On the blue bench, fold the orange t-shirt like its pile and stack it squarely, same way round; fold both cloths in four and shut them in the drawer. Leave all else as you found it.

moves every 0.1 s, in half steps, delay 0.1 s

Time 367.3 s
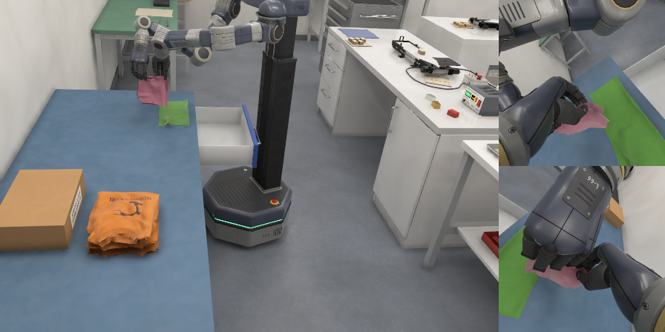C531 R398689747500600501504501400000t517546622i523558626m504554625r487549622l473551609e459672787 L422689748500600500517500402000t516455621i520441625m504443625r487447622l472445609e489624684

Le504570501
Le506570506
Le502570513
Le500570520
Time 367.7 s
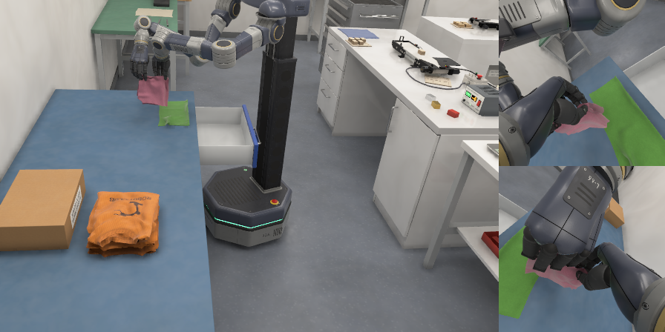C531 R398690747500600501504501400000t517546622i523558626m504554625r487549622l473551609e459672787 L421689747500600500517500402000t516455621i520441625m504443625r487447622l472445609e490640685

Le499568524
Le498564528
Le496562535
Le495558540
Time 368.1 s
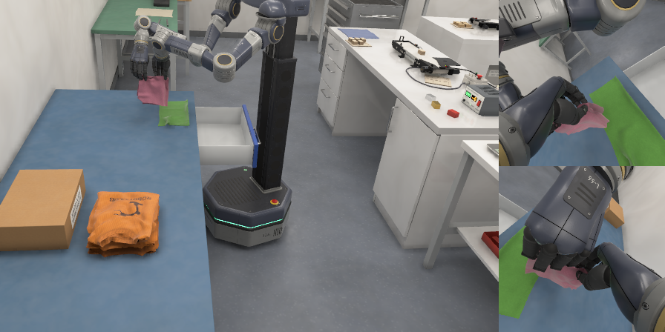C531 R398689747500600501504501400000t517546622i523558626m504554625r487549622l473551609e459672787 L421689747500600500517500402000t516455621i520441625m504443625r487447622l472445609e491655691

R506500503 L506500503e496548535
R514500505 L513500504e503530520
R526498508 L524498509e511516503
R540498511 L540498513e521516493
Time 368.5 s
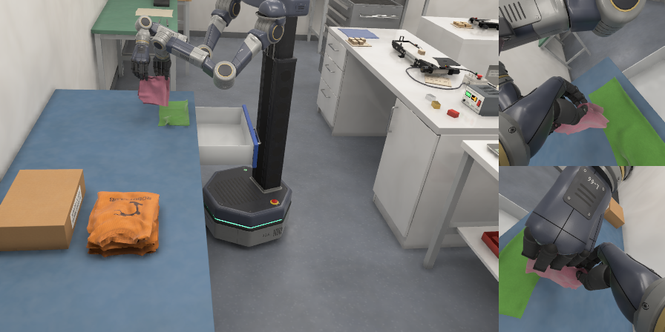C531 R400689748500600501504501400000t517546622i523558626m504554625r487549622l473551609e461674787 L424689748500600500517500402000t516455621i520441625m504443625r487447622l472445609e492663695

R553500515 L554498516e528522491
R560500519500502500500 L561498517
R564502520 L564500520
R564502520500500500500 L564502523
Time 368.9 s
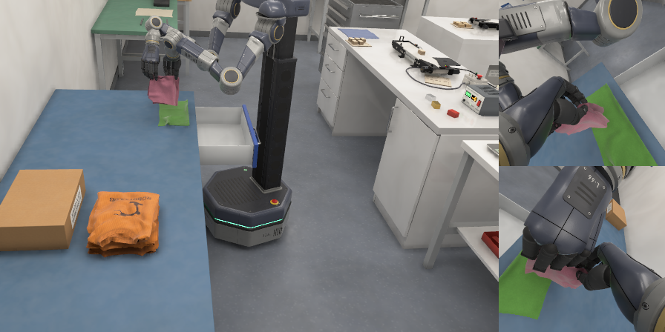C531 R413690751500600500503500400000t517546622i523558626m504554625r487549622l473551609e470681790 L437689752500600500517500402000t516455621i520441625m504443625r487447622l472445609e500668693

R563502522e543524516 L564502523
R564502523e544522518 L564502523
R564504523 L564500523
R564504523 L564500523
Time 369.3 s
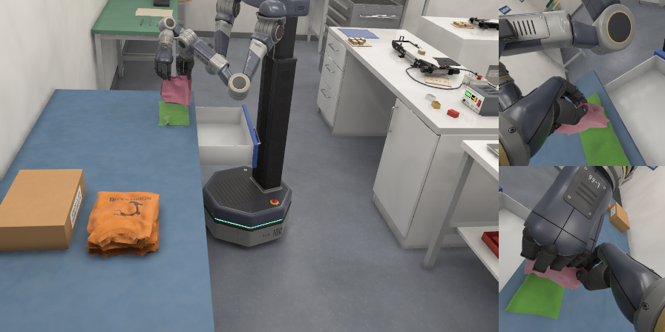C531 R427690756499600500503500400000t517546622i523558626m504554625r487549622l473551609e480687795 L451689757500600500517500402000t516455621i520441625m504443625r487447622l472445609e508674693

R563504524 L563502524
R563504524 L564504526499502499500
R564506526 L564504526
R566508527 L563504527e536528518
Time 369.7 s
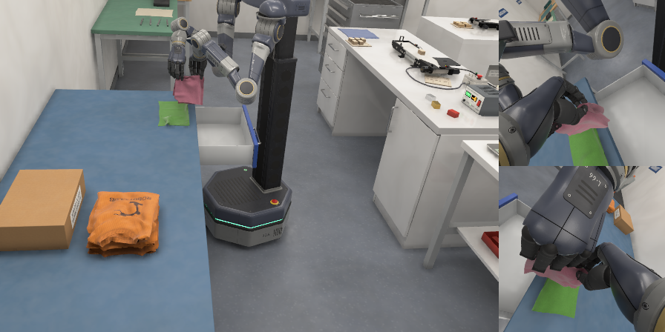C531 R441692761499600500503500400000t517546622i523558626m504554625r487549622l473551609e488693805 L465690762500600499517500401000t516455621i520441625m504443625r487447622l472445609e516679695

R564508529 L564506529
R561510529e528522569 L564508529
R559512529e520520580 L559508529
R556516529e505520596 L556512529
